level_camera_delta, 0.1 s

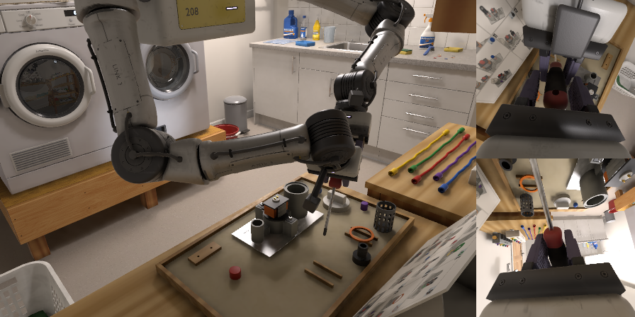R 194 356 642, 29 75 60, -90 0 44, 31. L 206 330 668, -30 71 -64, -91 0 42, 52. Base. Camera 570, -2 43 90, 100 4 0

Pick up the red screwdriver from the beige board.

R500500500500500500469 L500500500500501500462 B500500500
